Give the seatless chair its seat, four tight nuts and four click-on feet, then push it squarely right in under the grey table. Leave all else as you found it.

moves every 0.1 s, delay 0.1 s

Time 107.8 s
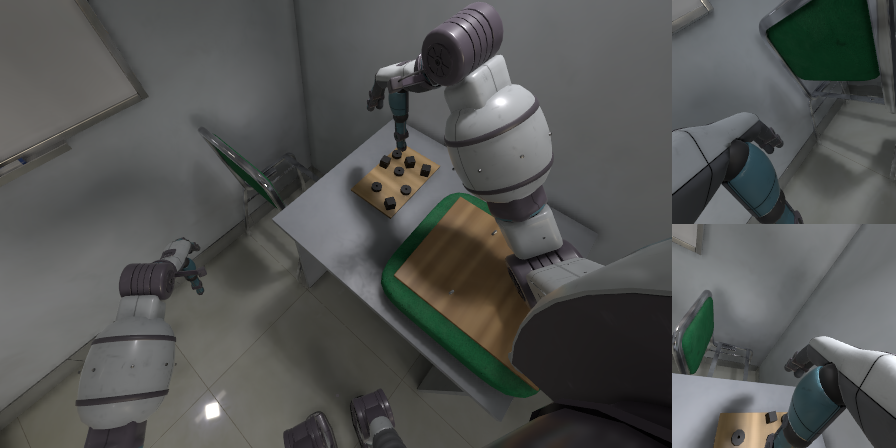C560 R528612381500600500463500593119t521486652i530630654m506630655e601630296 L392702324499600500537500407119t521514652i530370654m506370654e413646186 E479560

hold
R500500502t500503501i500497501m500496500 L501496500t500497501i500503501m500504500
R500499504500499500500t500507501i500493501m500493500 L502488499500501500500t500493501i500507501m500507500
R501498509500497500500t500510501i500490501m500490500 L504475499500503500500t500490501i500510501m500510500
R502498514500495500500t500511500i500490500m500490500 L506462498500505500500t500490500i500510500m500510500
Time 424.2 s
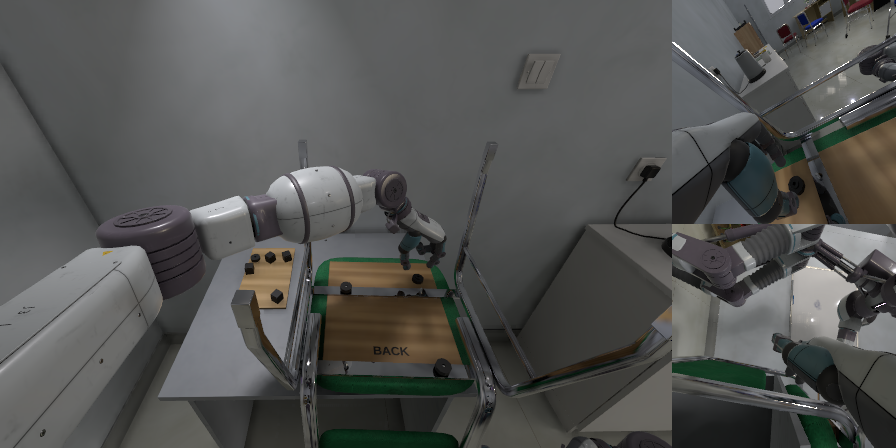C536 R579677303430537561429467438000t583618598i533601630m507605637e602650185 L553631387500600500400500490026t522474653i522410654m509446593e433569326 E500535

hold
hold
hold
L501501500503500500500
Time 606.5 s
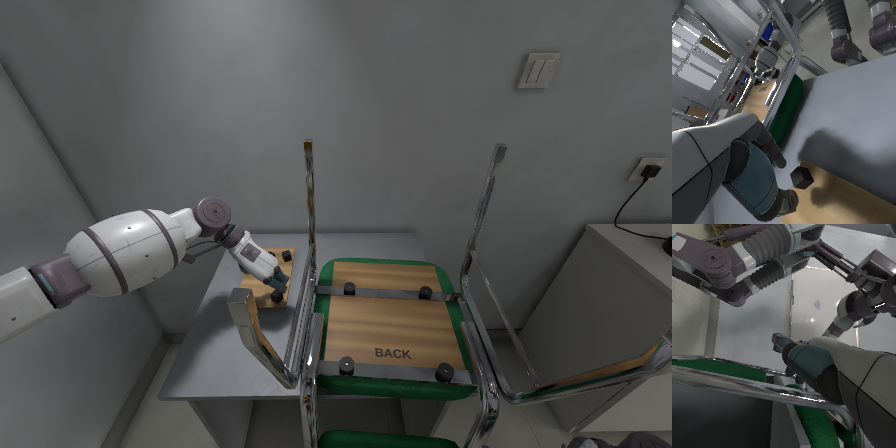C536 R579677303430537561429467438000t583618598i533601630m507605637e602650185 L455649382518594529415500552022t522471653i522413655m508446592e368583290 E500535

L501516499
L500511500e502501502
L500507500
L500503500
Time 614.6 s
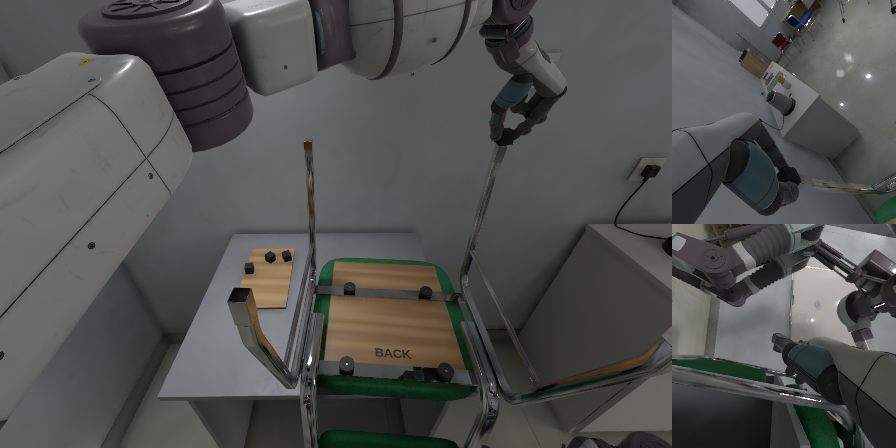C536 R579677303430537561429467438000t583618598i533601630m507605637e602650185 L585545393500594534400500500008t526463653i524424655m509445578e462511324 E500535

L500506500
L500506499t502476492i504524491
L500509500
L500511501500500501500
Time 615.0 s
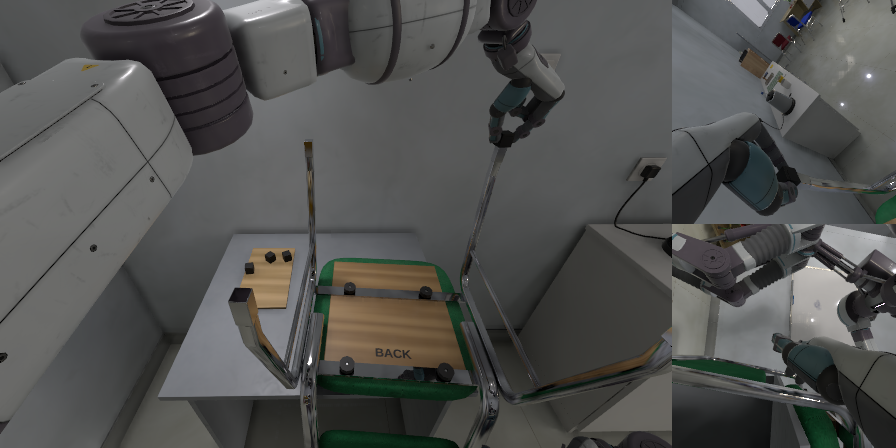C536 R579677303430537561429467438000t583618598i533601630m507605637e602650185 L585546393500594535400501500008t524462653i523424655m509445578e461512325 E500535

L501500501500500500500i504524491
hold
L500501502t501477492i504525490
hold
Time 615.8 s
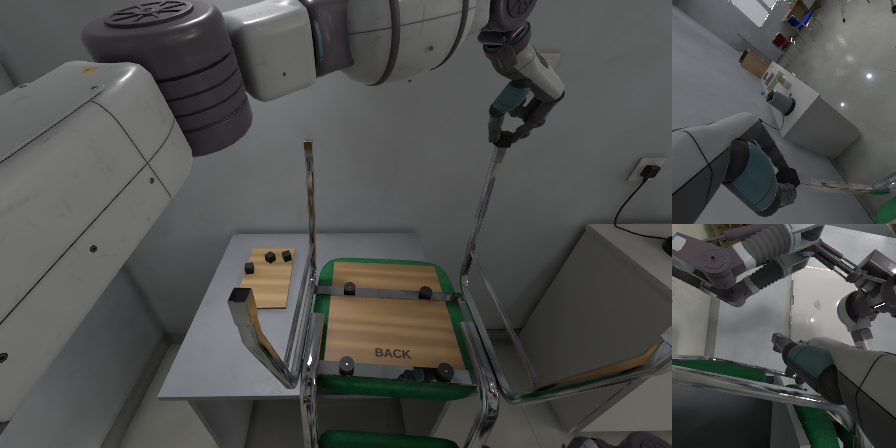C536 R579677303430537561429467438000t583618598i533601630m507605637e602650185 L585547393501594535400501500008t522463653i524424655m509445578e461512325 E500535

L500504502500494501500t503472490
L500504502500499500500
L499504502500506500500
L498505503500509500500
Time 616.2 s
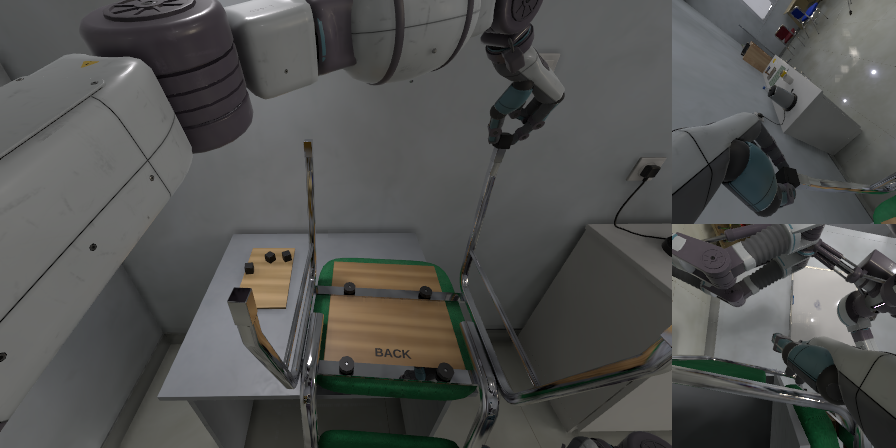C536 R579677303430537561429467438000t583618598i533601630m507605637e602650185 L585547393498594535400500495008t521463653i525424655m509445578e461512325 E500535

L499504503500508500500
L500504503500501500500
L500504503500495500500
L500503503
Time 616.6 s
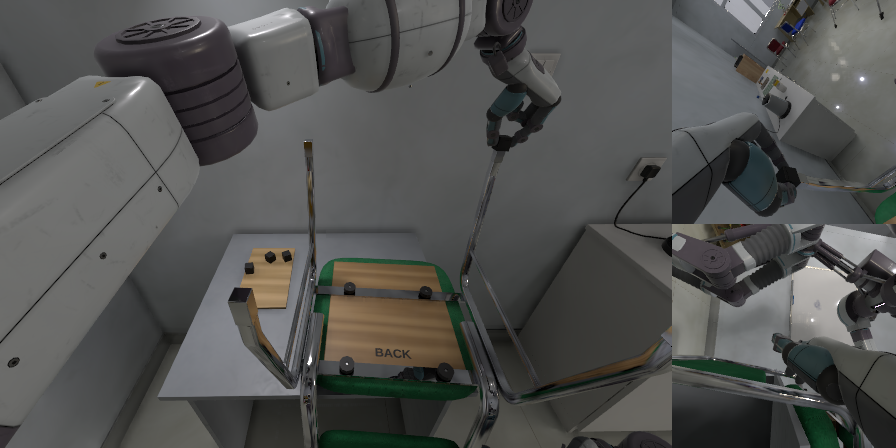C536 R579677303430537561429467438000t583618598i533601630m507605637e602650185 L585549393501594534400500504008t523463653i524424655m509445578e462515326 E500535

hold
hold
hold
L500504504t505465486i506535484
L500506504t505463485i506536483
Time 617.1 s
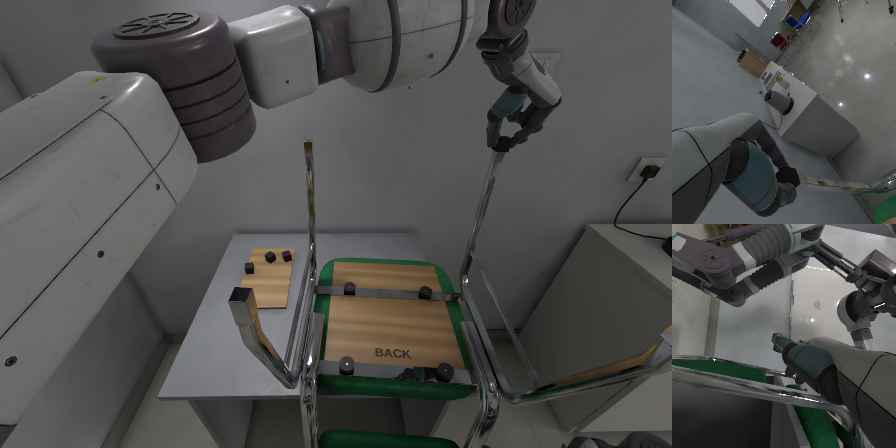C536 R579677303430537561429467438000t583618598i533601630m507605637e602650185 L585549393500594534400500500008t522463653i524424655m509445578e462514326 E500535

L500508503t505462484i507537482
L500509504
L500509504
L500509504
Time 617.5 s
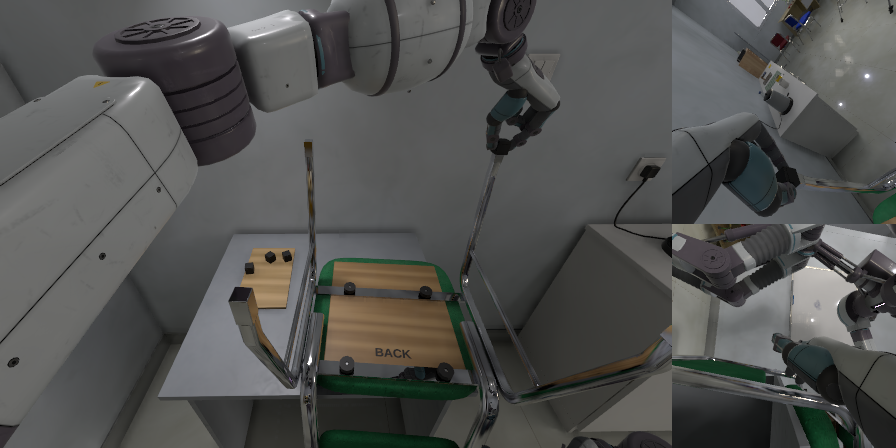C536 R579677303430537561429467438000t583618598i533601630m507605637e602650186 L585551393500594534400500500008t522463653i524424654m509445578e461515326 E500535

L500509504
L500512504
L500514505
L500515505t504463484
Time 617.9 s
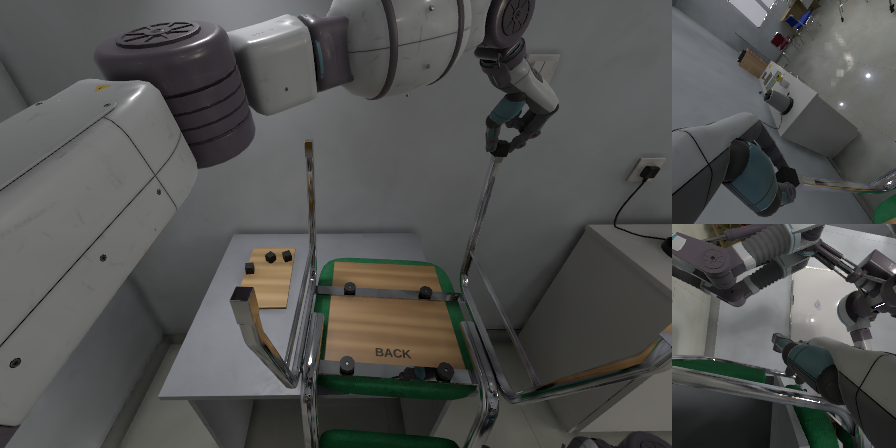C536 R579677303430537561429467438000t583618598i533601630m507605637e602650186 L585552394501594535400501500007t521462653i524424654m509445578e461516327 E500535

L500515505
hold
hold
L500507504500500501500
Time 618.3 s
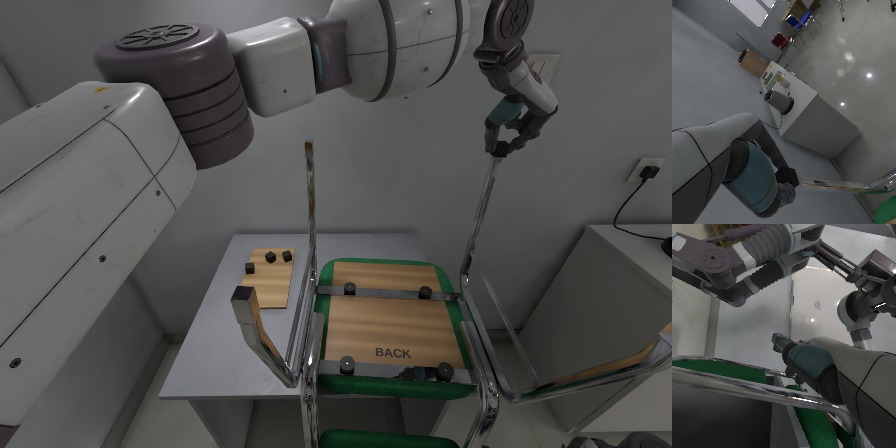C536 R579677303430537561429467438000t583618598i533601630m507605637e602650186 L585552394501594535400501500008t521462652i524424654m509445578e461517327 E500535

L500500503500500500500e499494499
L500499503e499495499
hold
hold
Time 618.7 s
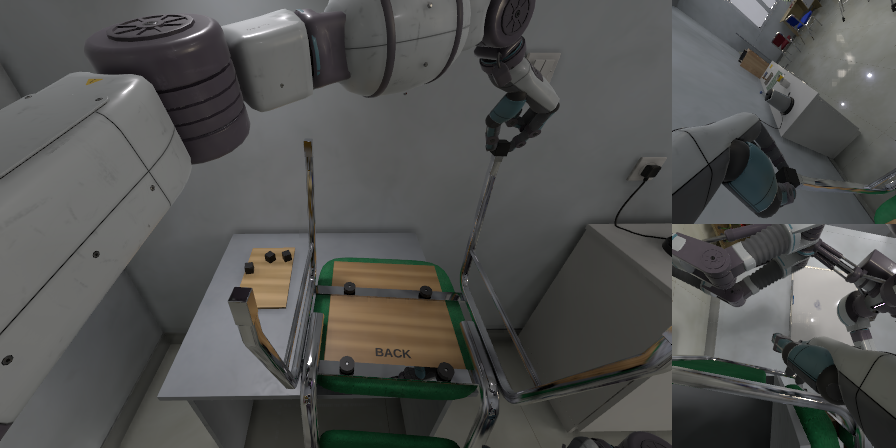C536 R579677303430537561429467438000t583618598i533601630m507605637e602650185 L585551393501594535400501500008t522463652i524425654m509445578e460515326 E500535

hold
L500501501
hold
hold
hold
L500500501
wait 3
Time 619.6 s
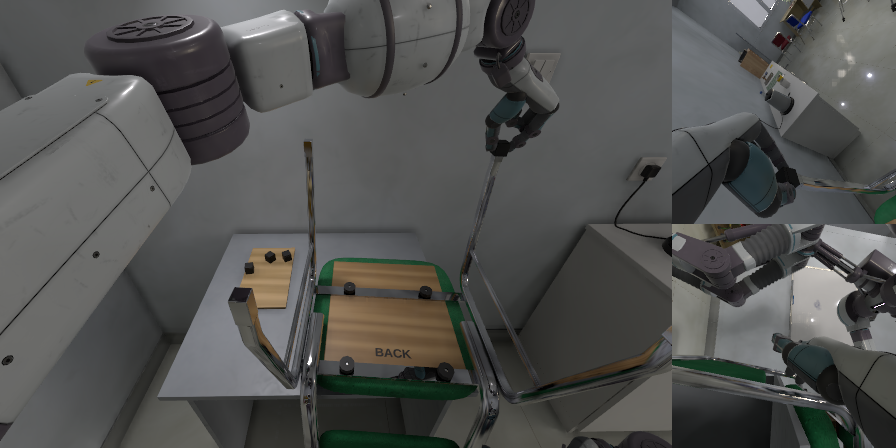C536 R579677303430537561429467438000t583618598i533601630m507605637e602650185 L585551393501594535400501500008t521463653i524425654m509445578e460515326 E500535

Lt504464487i507535484
Lt501482495i503518494
Lt500500499i500501500
Lt500500499i500499500
Lt500500499
Lt500499500i500500499
L500500500t500501500i500499499
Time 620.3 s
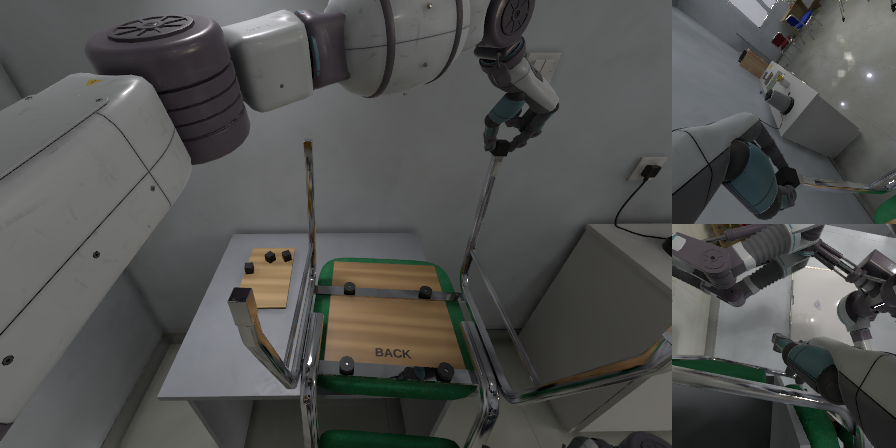C536 R579677303430537561429467438000t583618598i533601630m507605637e602650185 L585551393501594535400501500011t521465652i524422655m509445578e460515326 E500535

Lt500505501i499495500m500500502
Li499493500m500501507
Lt500503501m500500507
Lt500500501i500498500m500500507
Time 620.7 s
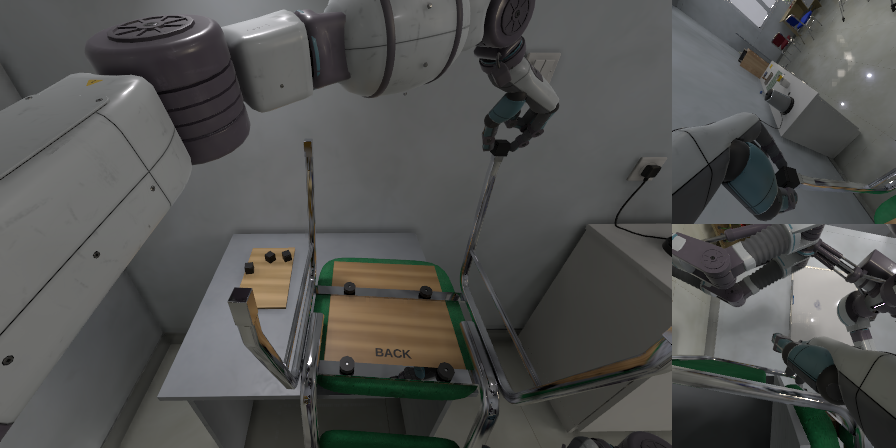C536 R579677303430537561429467438000t583618598i533601630m507605637e602650185 L585551393501594535400501500018t521469653i523416654m509445583e460515326 E500535

L499496500t500502500i499497500m500499505
L498489501m500500503
L489482501m500500503
L478477499498499500500m500500503
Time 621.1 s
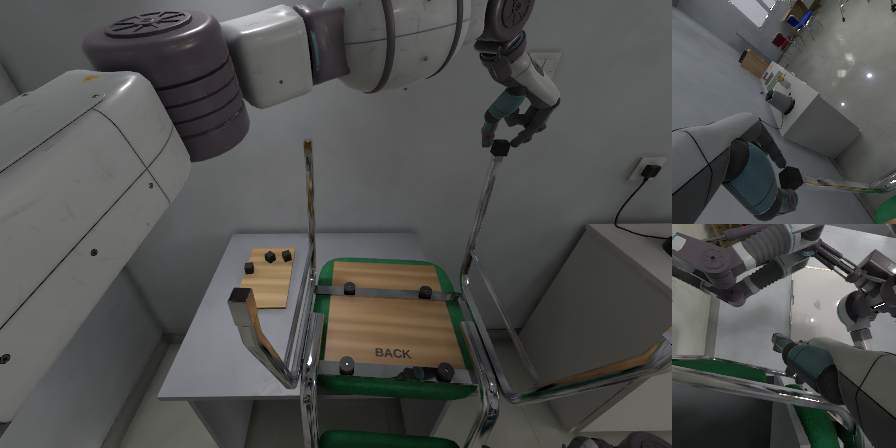C536 R579677303430537561429467438000t583618598i533601630m507605637e602650185 L584548393501594535400501500022t521471653i522413654m509445589e460514325 E500535

L463478498496499500500e470491500
L451481497494500500500m500500502e460493500
L444486497494500500500e453495499
L442487496493499500500e453497498
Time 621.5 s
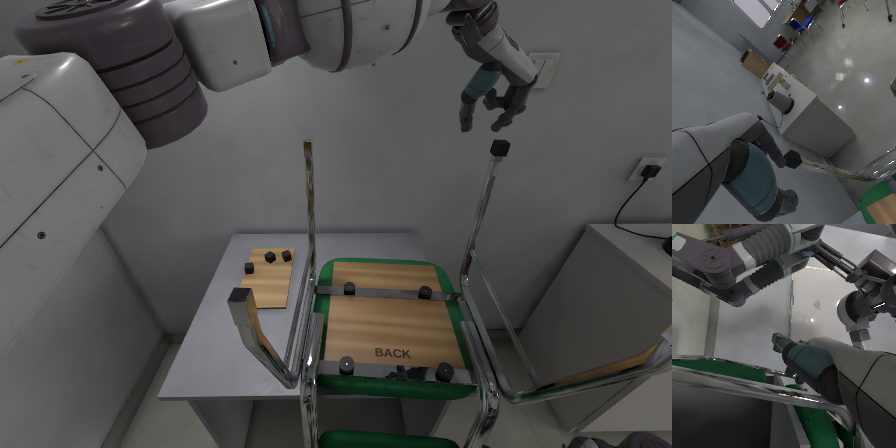C536 R579677303430537561429467438000t583618598i533601630m507605637e602650185 L568540392501595530400501499022t521471653i522412654m509445592e448511325 E500535

L442488496493499501500e454499496
L442487495493500501500e456500495
L442488495493500501500e458502494
L442489496492499500500e458504492
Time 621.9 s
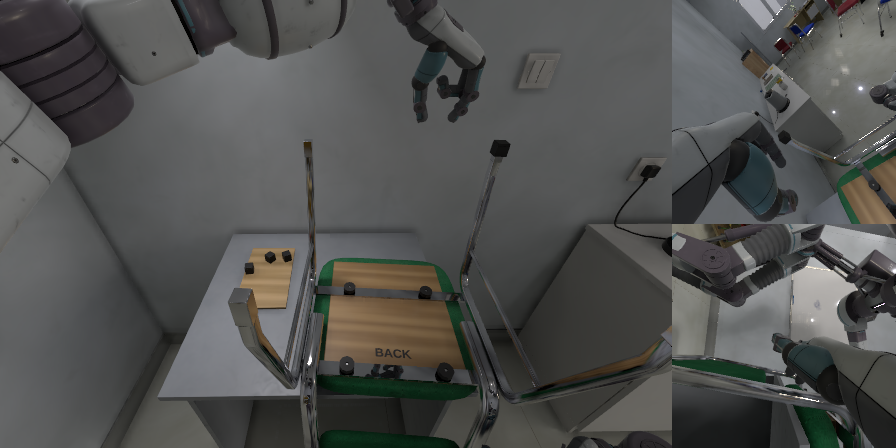C536 R579677303430537561429467438000t583618598i533601630m507605637e602650185 L544535389501598522400501498022t521471653i522412654m509445592e428510324 E500535

L442488496492499500500e461501491
L442488496493499501500e462500489
L442487496493500501500e465501489
L442489496492500501500e467504489
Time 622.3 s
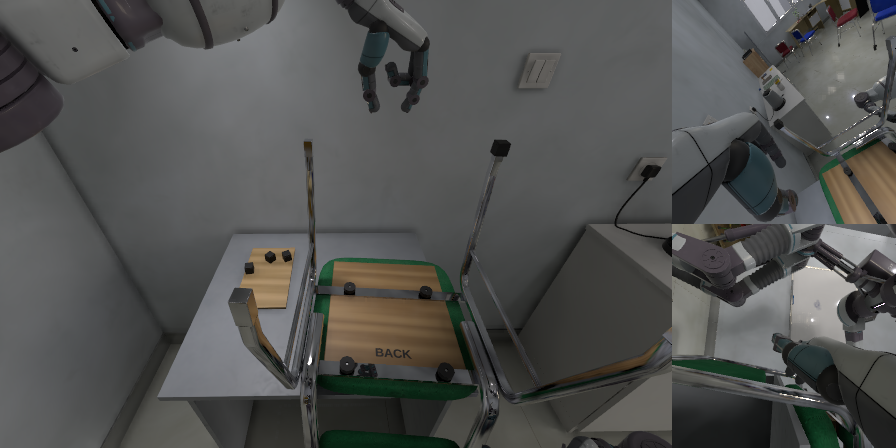C536 R579677303430537561429467438000t583618598i533601630m507605637e602649185 L520530387500599513400501496022t521471653i522412654m509445592e411510319 E500535

L442489496493499501500e468502488
L443493497493499501500e469502487
L446501500494500501500e472505488
L451512504496500500500e473512490
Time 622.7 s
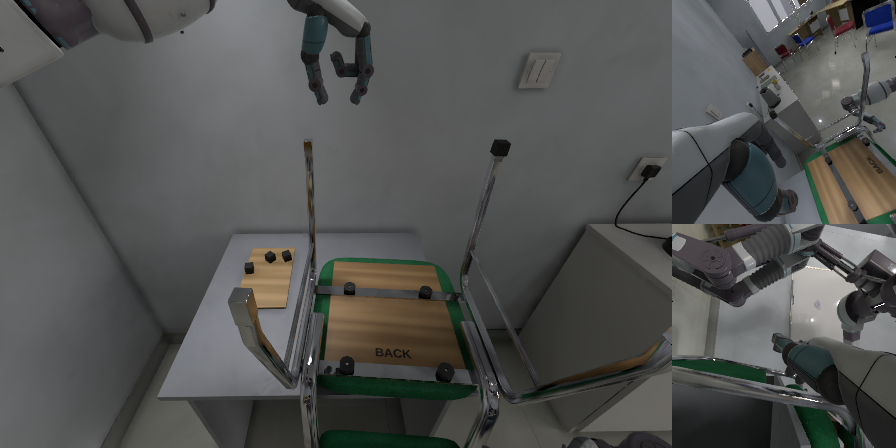C536 R579677303430537561429467438000t583618598i533601630m507605637e602650185 L496526384500600504400500496022t521471653i522412654m509445592e397512314 E500535

L456528508497500500500e474518491
L460537511
L462544512499500501500
L463543513
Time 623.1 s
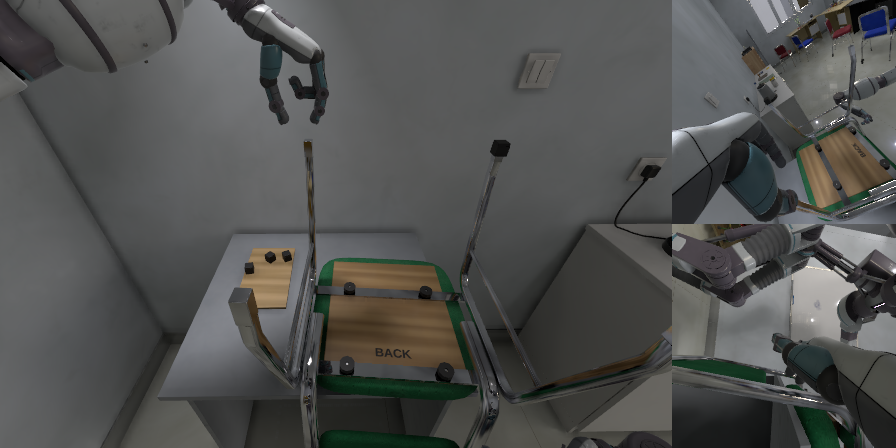C536 R579677303430537561429467438000t583618598i533601630m507605637e602650185 L478538387501600501400501496022t521471653i522412654m509445592e386519310 E500535

L463544512e481522492
L462544512e481521490
L462544512e483521491
L462543513e485521491
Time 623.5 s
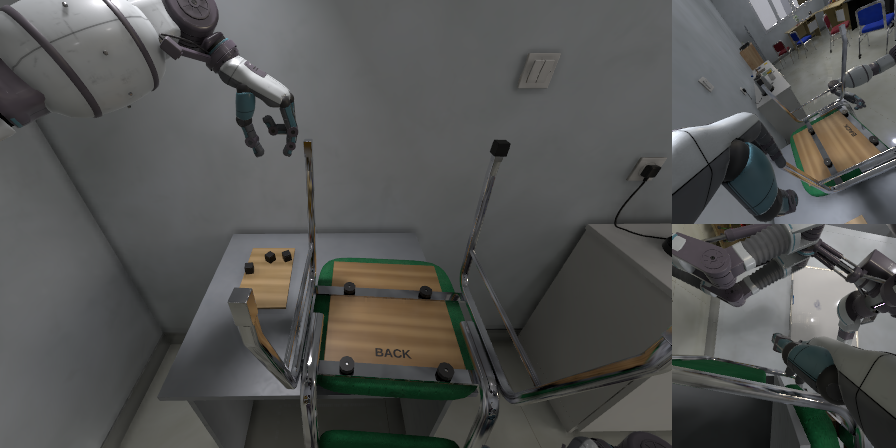C536 R579677303430537561429467438000t583618598i533601630m507605637e602650185 L462556392500600501400500496022t521471653i522412654m509445592e377529307 E500535

L463546513e487522492
L463542513e489520493
L464545512e491520494
L463544512e492519494
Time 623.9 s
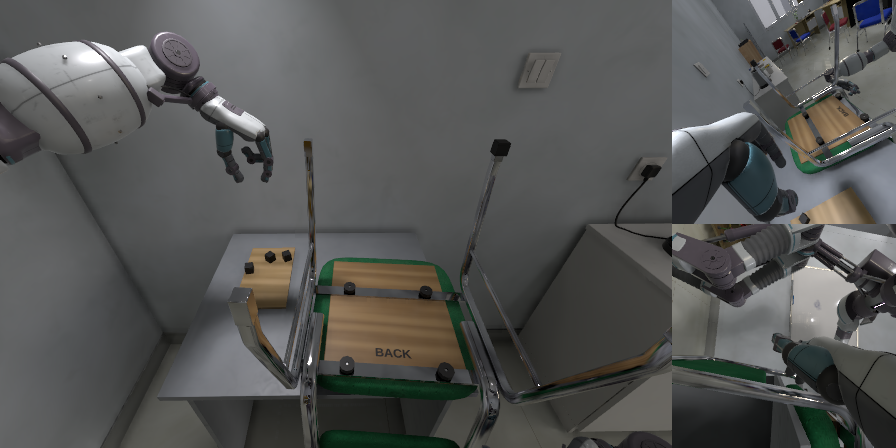C536 R579677303430537561429467438000t583618598i533601630m507605637e602650185 L447575397500600500400500496022t521471653i522412654m509445592e372538303 E500535

L466545512500499500500e495519497
L471548513e497521496
L478551513500497501500e500521499
L484554512500496501500e501521499
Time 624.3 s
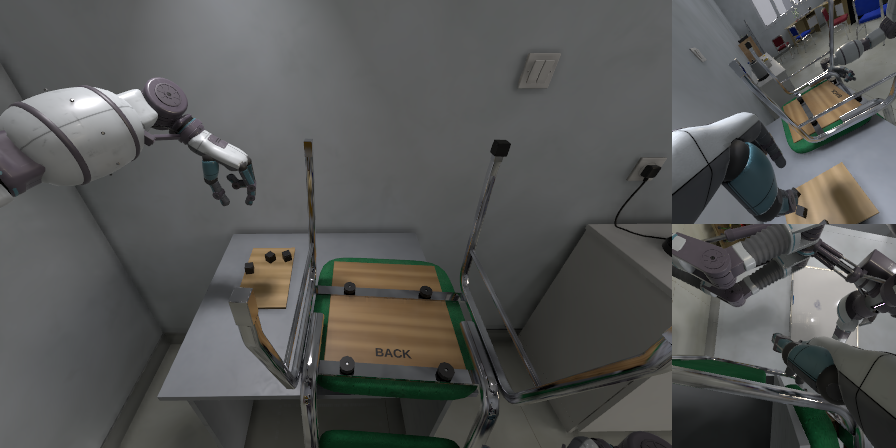C536 R579677303430537561429467438000t583618598i533601630m507605637e602650185 L433594402501600500400501495022t521471653i522412654m509445592e370546302 E500535

L488555512501495501500e503522501
L490556513501495500500e505524501
L491557512501495500500e507524503
L491558512500495500500e510526503
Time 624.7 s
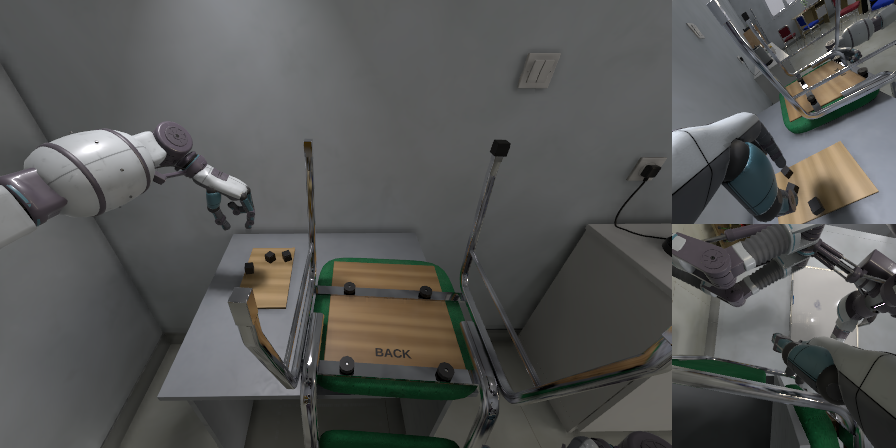C536 R579677303430537561429467438000t583618598i533601630m507605637e602649185 L428617407500600500401500488022t521471653i522412654m509445592e371555302 E500535

L492554511501495500500e510525503
L494553508501496501500e510523502
L496542505e509518503
L498529503e508513502
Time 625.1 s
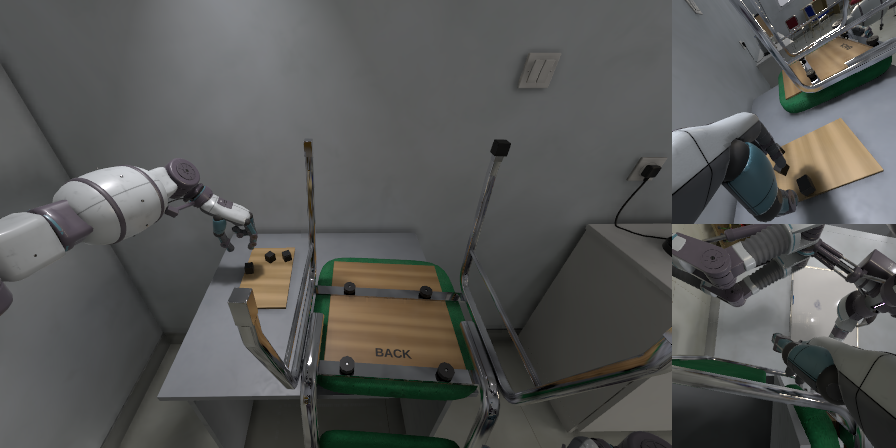C536 R579677303430537561429467438000t583618598i533601630m507605637e602650185 L425640411500600500402500482022t521471653i522412654m509445592e376566304 E500535

L500516501e504508501
L500507500e501503500
hold
hold
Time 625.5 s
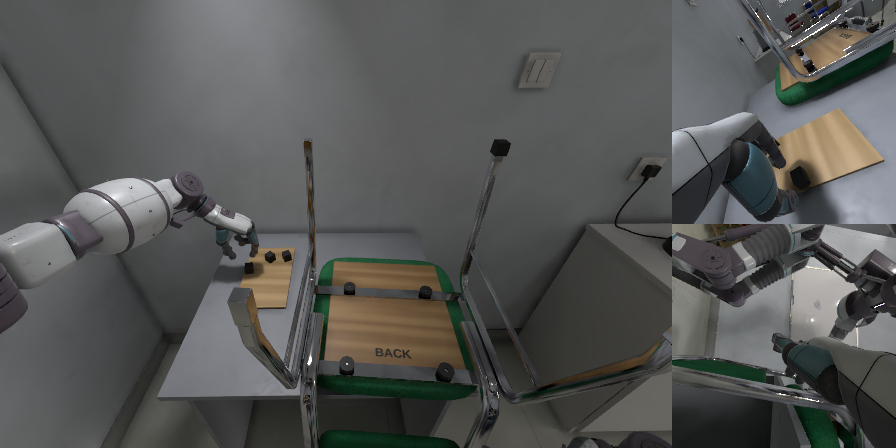C536 R579677303430537561429467438000t583618598i533601630m507605637e602650185 L425646412500600500402500482022t521471653i522412654m509445592e378570304 E500535

L501500500
L504505498
L507511495
L508516494499500499500
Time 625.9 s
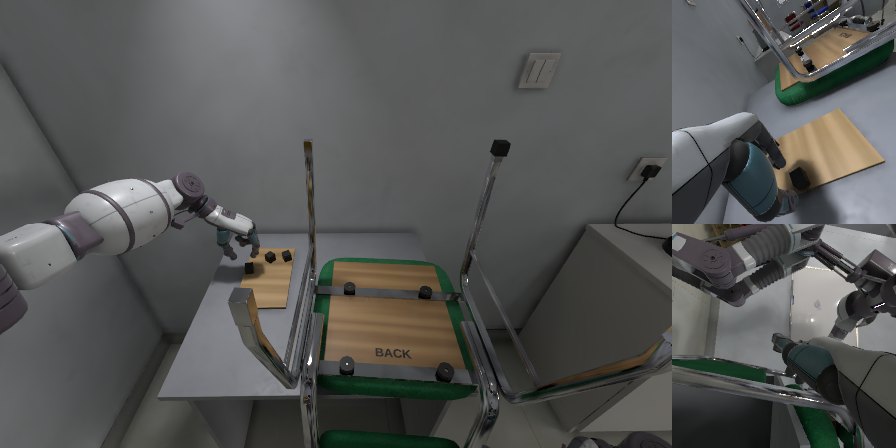C536 R579677303430537561429467438000t583618598i533601630m507605637e602650185 L426647411499600501402500482022t521471653i522412654m509445592e378570304 E500535

L508517495
L505517498
L502515499
L501511500
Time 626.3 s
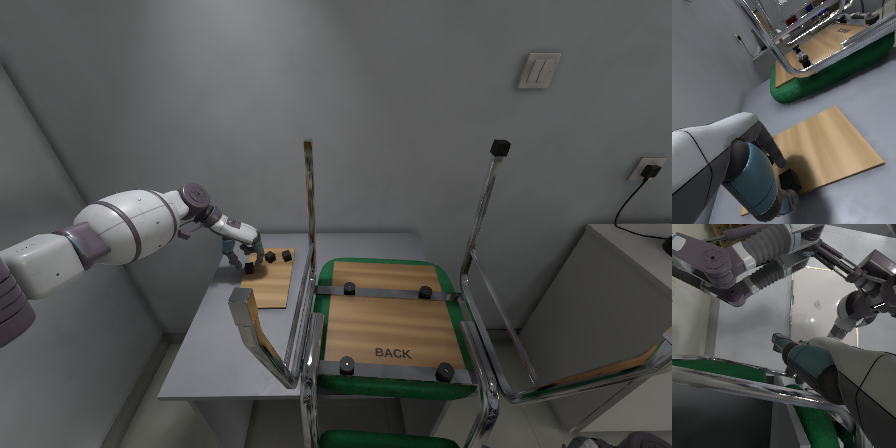C536 R579677303430537561429467438000t583618598i533601630m507605637e602650185 L428654410500600500402500482022t521471653i522412654m509445592e379574304 E500535

L500507500
hold
L500501500
Lt500499500
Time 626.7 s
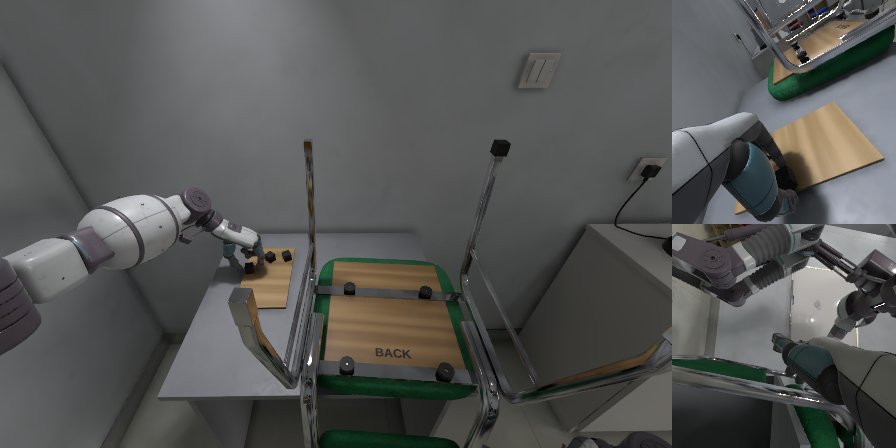C536 R579677303430537561429467438000t583618598i533601630m507605637e602650185 L428657410500600500402500482022t521471653i522412654m509445592e380576304 E500535

Lt500495500i500504500
Lt500492500i501507500
Lt500490500i501510500
Lt500501500i500502500
Lt501494498i501506498m500500499
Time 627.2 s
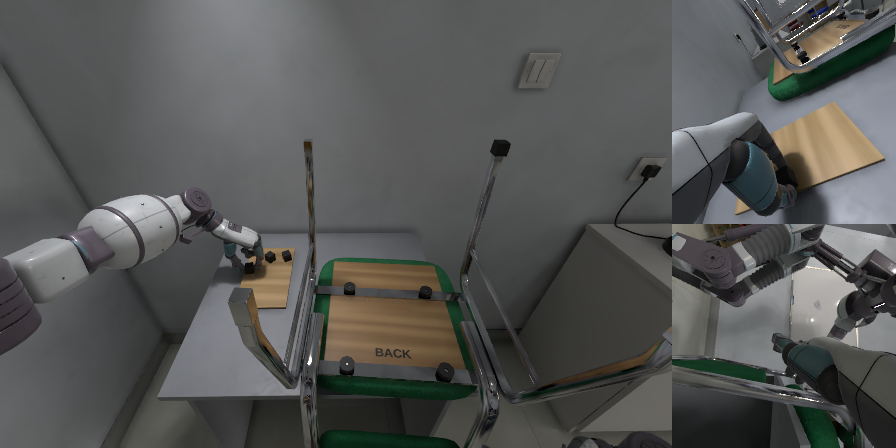C536 R579677303430537561429467438000t583618598i533601630m507605637e602650185 L428657410500600500402500482010t521463653i523420655m509445592e380576304 E500535

Lt502483495i503516495m500500496
Lt503472491i504526491
Lt503473491i504525491m500500496
Lm500500496
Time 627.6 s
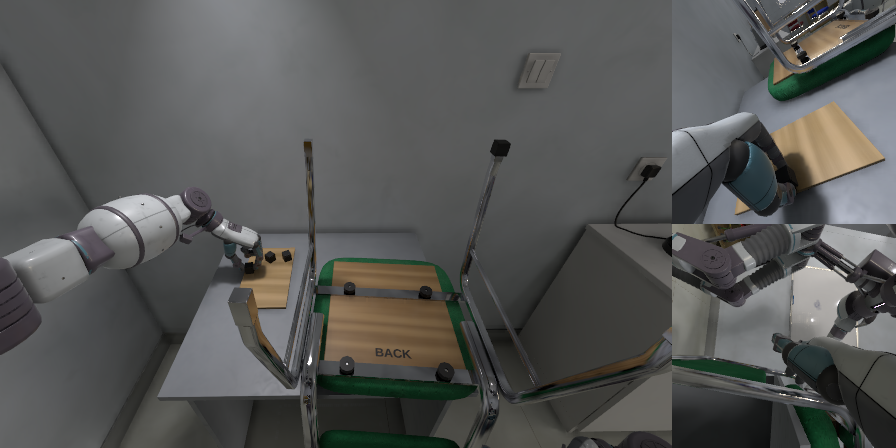C536 R579677303430537561429467438000t583618598i533601630m507605637e602650185 L428657410500600500402500482007t521461652i524422654m509445589e380576304 E500535

Lm500500496
Lm500500496
Lm500500496
L500499500
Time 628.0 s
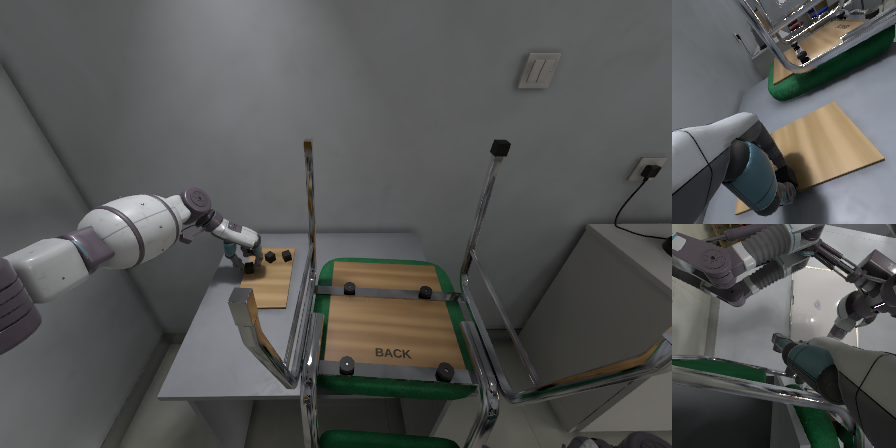C536 R579677303430537561429467438000t583618598i533601630m507605637e602650185 L428657410500600500402500482007t521461652i524422654m509445584e380576304 E500535

L500492500m500500496
L501484499e493489499
L505472494e487483496
L510464488500501500500e482481493
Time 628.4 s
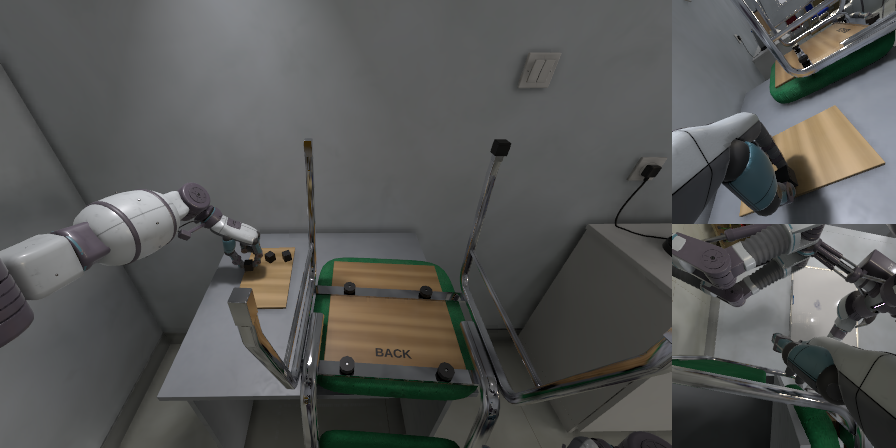C536 R579677302430537561429467438000t583618598i533601630m507605637e602649185 L429652409500600500402500482007t521461652i524422654m509445579e379574303 E500535

L516459481500502500500e479480489
L523461474500503500500e479482488
L527460471500503500500e481482489
L527462469499503500500e483483489
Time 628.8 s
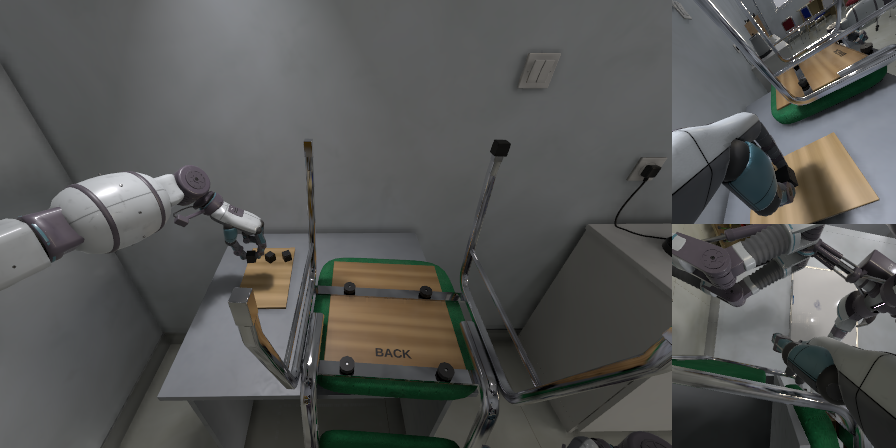C536 R579677303430537561429467438000t583618598i533601630m507605637e602650185 L436636401500600501401500485007t521461652i524422654m509445579e371566299 E500535

L528462469499503499500e486483491
L528462469499503499500e488484492
L528462469499504499500e490485493
L528463469499504499500e492485495
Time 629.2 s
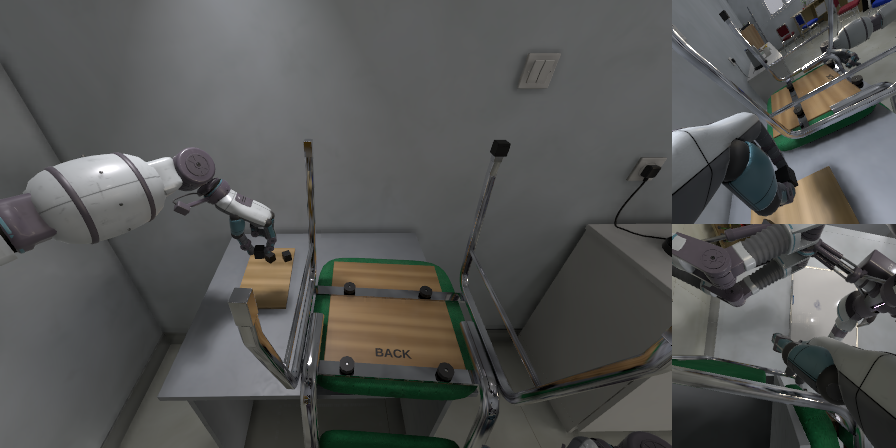C536 R579677303430537561429467438000t583618598i533601630m507605637e602649185 L448620388500600501401500488007t521461652i524422654m509445579e364558295 E500535

L528462469499503499500e494485496
L529463469499503500500e496484498
L528462469499503500500e498482500
L528463469499503500500
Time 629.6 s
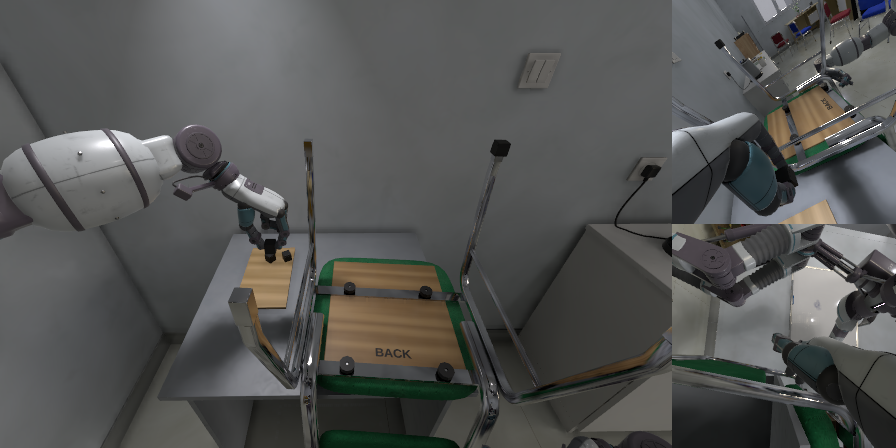C536 R579677303430537561429467438000t583618598i533601630m507605637e602649185 L460604375500600501400500493007t521461652i524422654m509445579e361552293 E500535

L530463470499503499500
L533466471499503499500
L537471473e509486509
L541475475500502500500e514485513
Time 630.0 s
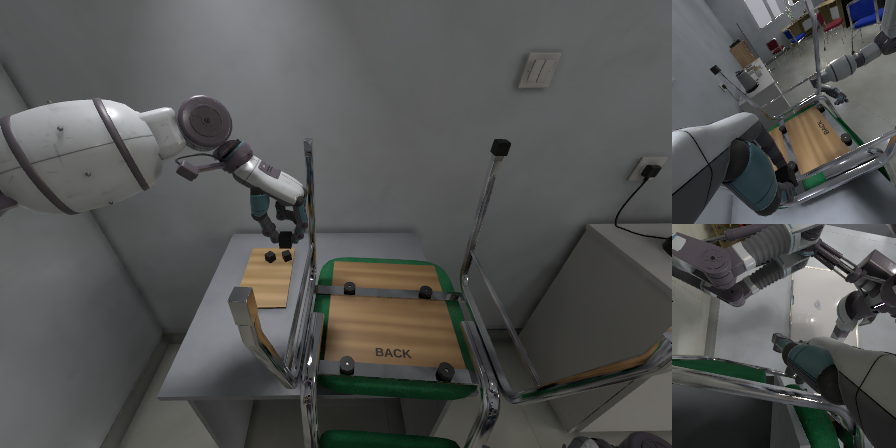C536 R579676303430537561429467438000t583618598i533601630m507605637e602650185 L473589363500600500400500497007t521461652i524422654m509445579e362545294 E500535

L545477476e516486515
L546478476e518487516
L545479474499501500500e520488517
L543477472e519485515
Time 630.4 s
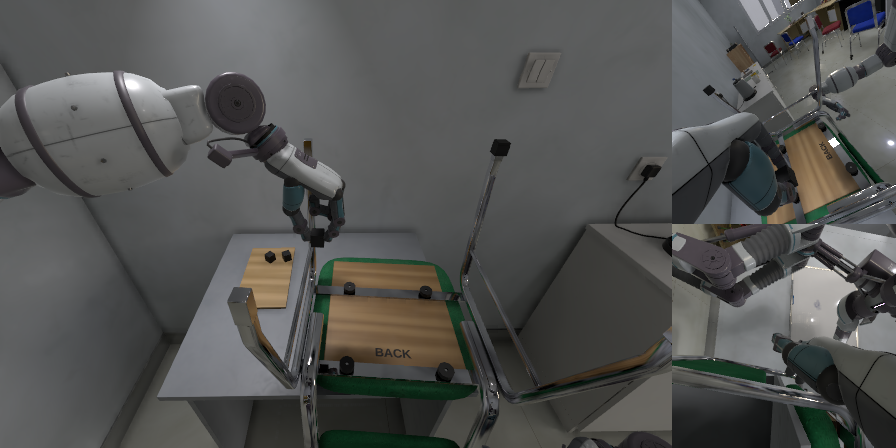C536 R579677303430537561429467438000t583618598i533601630m507605637e602650185 L492580353500600500400500498007t521461652i524422654m509445579e368539300 E500535

L541478470e519485514
L541477469500501499500e521483514
L541477468e525482515
L541477469e527481515
